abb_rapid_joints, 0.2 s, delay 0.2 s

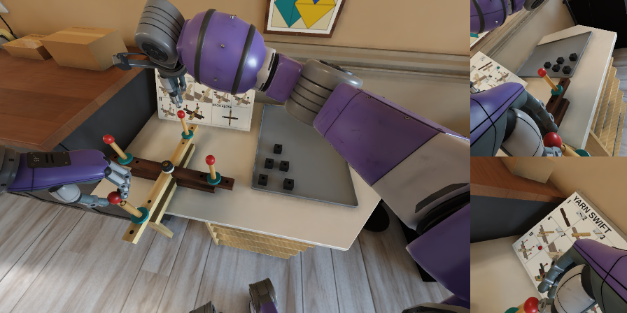R joints 111 15 -69 82 -137 87 -121, 645 3 209, 0 0 -100, 100 0 0, 6, tips 15 37 124, 24 58 125, 6 57 125, -10 40 66. L joints 102 76 -68 132 97 -59 -17, 392 164 191, 0 0 -100, -34 94 0, 17, tips 15 -30 124, 23 -62 125, 7 -62 125, -10 -41 59. Torso joints 327. Base. Head -18 53. Camera 184 -24 499, 58 -19 -79, -32 -95 0
T_ROB_R: MoveAbsJ [110.6,15.0,-68.9,81.8,-137.2,86.8,-121.3], vmax, fine, tool0;
T_ROB_R: g_MoveTo 6.0;
T_ROB_R: Set_thumb [14.6,36.6,123.9];
T_ROB_R: Set_index [24.1,57.6,125.2];
T_ROB_R: Set_middle [6.3,57.4,125.1];
T_ROB_R: Set_ring [-10.2,40.0,66.2];
T_ROB_L: MoveAbsJ [101.7,75.6,-67.7,132.5,97.0,-58.7,-16.6], vmax, fine, tool0;
T_ROB_L: g_MoveTo 17.5;
T_ROB_L: Set_thumb [15.2,-29.9,124.0];
T_ROB_L: Set_index [23.4,-62.4,125.2];
T_ROB_L: Set_middle [6.5,-62.4,125.1];
T_ROB_L: Set_ring [-9.8,-41.3,59.4];
Set_torso [326.9];
Set_base [0.0,0.0,0.0];
Set_head [-18.5,52.5];

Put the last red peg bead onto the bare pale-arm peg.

T_ROB_R: Set_thumb [14.6,36.4,123.9];
T_ROB_R: Set_middle [6.2,57.1,125.7];
T_ROB_R: Set_ring [-10.2,40.0,66.3];
T_ROB_L: MoveAbsJ [100.7,75.4,-68.2,132.3,95.9,-57.8,-16.9], vmax, fine, tool0;
T_ROB_L: g_MoveTo 2.4;
T_ROB_L: Set_thumb [14.9,-35.6,122.4];
T_ROB_L: Set_index [23.7,-60.8,124.3];
T_ROB_L: Set_middle [6.3,-58.7,124.5];
T_ROB_L: Set_ring [-9.9,-41.3,60.0];
Set_base [0.0,-0.1,0.0];
